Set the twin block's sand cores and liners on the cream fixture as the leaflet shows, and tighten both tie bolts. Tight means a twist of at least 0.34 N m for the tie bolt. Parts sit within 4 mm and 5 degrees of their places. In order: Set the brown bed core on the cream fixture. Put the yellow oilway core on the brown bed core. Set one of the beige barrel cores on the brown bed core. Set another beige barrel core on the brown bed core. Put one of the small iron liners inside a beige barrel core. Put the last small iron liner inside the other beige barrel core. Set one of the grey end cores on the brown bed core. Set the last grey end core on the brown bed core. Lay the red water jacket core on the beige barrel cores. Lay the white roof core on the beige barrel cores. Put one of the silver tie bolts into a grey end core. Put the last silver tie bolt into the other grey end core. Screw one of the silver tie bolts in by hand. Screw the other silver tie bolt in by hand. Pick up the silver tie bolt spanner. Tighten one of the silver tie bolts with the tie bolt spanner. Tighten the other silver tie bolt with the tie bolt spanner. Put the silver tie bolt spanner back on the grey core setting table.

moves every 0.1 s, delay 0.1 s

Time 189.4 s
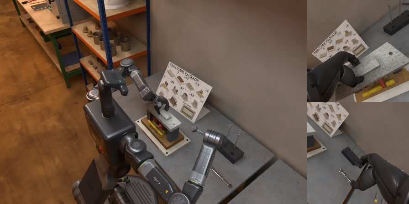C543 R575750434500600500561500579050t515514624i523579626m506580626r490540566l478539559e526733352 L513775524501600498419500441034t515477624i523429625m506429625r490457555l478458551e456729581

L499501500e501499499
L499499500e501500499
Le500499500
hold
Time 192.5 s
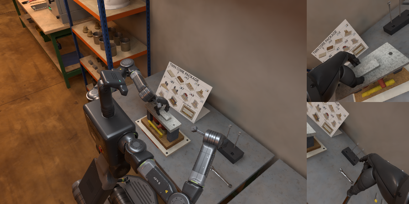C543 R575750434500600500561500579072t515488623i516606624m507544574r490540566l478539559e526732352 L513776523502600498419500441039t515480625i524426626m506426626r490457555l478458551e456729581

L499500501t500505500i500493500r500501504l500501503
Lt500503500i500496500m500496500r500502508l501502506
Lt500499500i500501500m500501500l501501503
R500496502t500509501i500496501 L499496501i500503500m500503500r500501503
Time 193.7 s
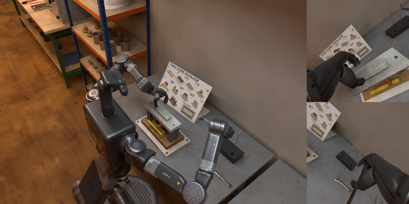C543 R587749451499600500569500573031t515516624i515580625m507544574r490540566l478539559e543735369 L509760529502600498418500443047t515484625i524422626m506423626r490460566l478460559e448722584

R531506542500506499500t500498500i500499500e522500542 L473483544501503500500e440500516
R532507542500505499500t501505499i501493499m500500499r500500499l501500499 L473486545500503500500
R531509542500505499500t500501500i500497500m499500500r500500501l501500500 L473488545500504500500
R529513542500505499500t500504500 L472491545501505500500
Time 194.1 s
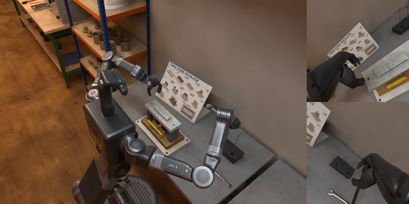C543 R601752469499600500574501567022t515521624i515572625m507544574r490540566l479539559e553736388 L498753547501600499416500446047t515484625i524422626m506423626r490460566l479461560e424722591

R527517542500504498500t500501500i500501500r500500501l500500501 L471493546501506500500
R524521541501503498500t501510498i501491498m500500499r500500498l500500499 L470495545500507501500
R521526539501503499500t501500500i500501500m501500500r499500500l500500501 L469495544500507501500
R517527533500503499500t500507499i500494499m500500499r500500499l500500499 L469494543501507500500
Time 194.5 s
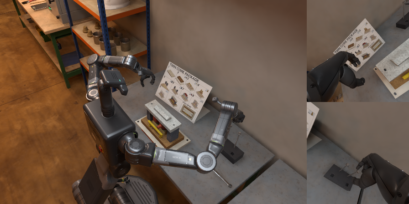C543 R612759487499600500578501563014t515526624i516567625m506544574r490540566l479539559e558738407 L487750566500600499411500454047t515484625i524422626m506423626r490460566l479461560e398728590

R512527523500502499500t499497501i499504501m500500501r500500501l500500501 L468492542501508500500
R507522512501502499500t500504499i500497499m499500500r500500499l500500499 L469491541501508500500
R503512503t499496501i499503501m500500501r500500501l500500501 L470491539501508500500
Rt500497501 L475496532501507500500
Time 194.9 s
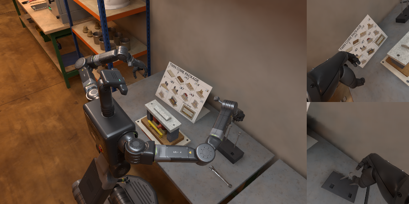C543 R618770498499600500580501560011t515529624i516566625m506543574r490540566l479539559e559742418 L474747585500600499407500464047t515484625i524422626m506423626r490460566l479461560e380731585

L482503522501506500500
L490508511501504500500
L496506503
L499501500
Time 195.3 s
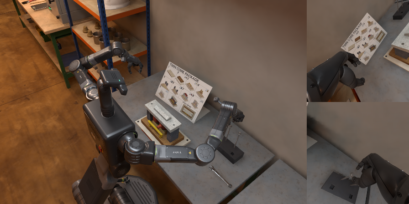C543 R618771498500600500580500560015t515526625i515567625m506543574r490540567l479539560e559742418 L466748595500600500404500472047t515484625i524422626m506423626r490460566l479461560e372732580

hold
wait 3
L500499498
R499499497 L501499497
hold
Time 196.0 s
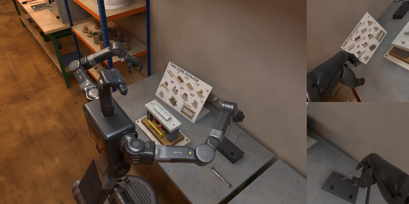C543 R618771498500600500580500560015t515526625i515568625m506543574r490540567l479539560e559742418 L466749595500600501404500472047t515484625i524422626m506423626r490460566l479461560e372732580

hold
hold
R500506499e501499500
R500513499
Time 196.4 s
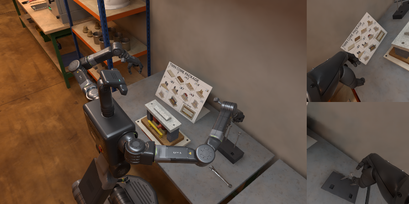C543 R618771498500600500580500560015t515526625i515568625m506543574r490540567l479539560e559742417 L466749595500600501404500472047t515484625i524422626m506423626r490460566l479461560e372732580

R500516498
R499515499500500500500 L500498498
R500509499
hold
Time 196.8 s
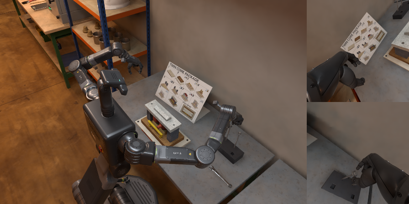C543 R618778498500600500580500560015t515526625i515568625m506543574r490540567l479539560e558744416 L466749595500600501404500472047t515484625i524422626m506423626r490460566l479461560e372733580

hold
Rt500505500i500497500
Rt500507500i500495500
Ri500495500
Rt500506500i500495500
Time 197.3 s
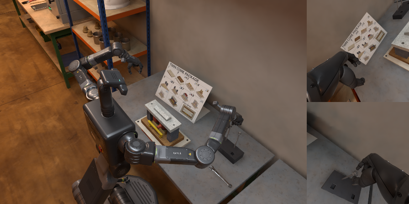C543 R618778498500600500580500560010t515529625i515565626m506543574r490540567l479539560e558745416 L466749595500600501404500472047t515484625i524422626m506423626r490460566l479461560e372732580

Rt500503499i500497499
Rt500507498i501493498m500500499r500500498l500500498
Rt500507497i501493497m500500497r500500497l501500497
Rt501508498i501493498
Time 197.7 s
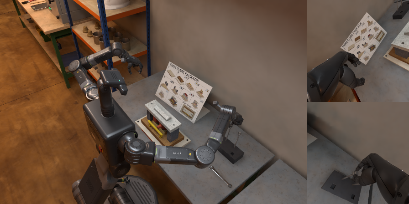C543 R618778498500600500580500560004t515534624i515561625m506544574r490540566l478539559e558745416 L466749595500600501404500472047t515484625i524422626m506423626r490460566l479461560e372732580

Rm500500497r500500497l501501497
Rt501507498i501494499m500500497r500500497
R499495498t500508498i501492498m500500497l500500498
R500486498t501509497i502491497m500500497r500500497l500500498
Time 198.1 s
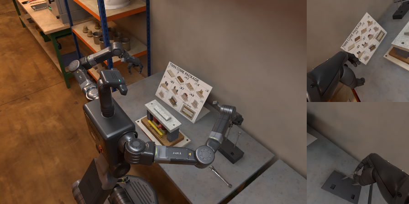C543 R618778498500600500580500560001t515536624i516560625m506544570r490540562l479540556e558745416 L466749595500600501404500472047t515484625i524422626m506423626r490460566l479461560e372732580

R500477499t501510497i502490497m500500497l500500498
R499472499t501507498i501493498m500500497r500500497l500501498
R499471499t501506498i500494498m500500497r500501498l500501498
R499470499t501507498i500493498m500500497
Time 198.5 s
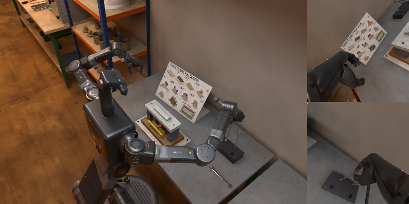C543 R618769497500600500580500560001t515536624i516559625m506544566r490540559l479540553e559742417 L466749595500600501404500472047t515484625i524422626m506423626r490460566l479461560e372732580

R496467501500499500500t501509497i501492497r500501498l500501498
R490461504500498500500t501510497i501491497m500501498
R482457509500496500500t501511496i502489496r499501499l500501499e500478509
R472458514500494500500r499501499e499477507
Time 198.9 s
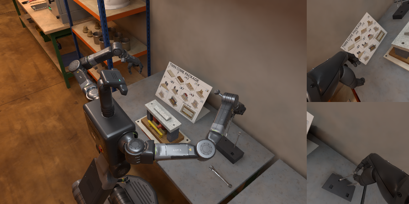C543 R615754499500600500579500561001t515536624i516559625m506544563r490541557l478541551e559735420 L466749595500600501404500472047t515484625i524422626m506423626r490460566l479461560e372732580

R465460517500493500500e499480510
R461464518500492500500r500502499e499485511
R459467520500491500500e498487513
R457471520500491501500e497487513
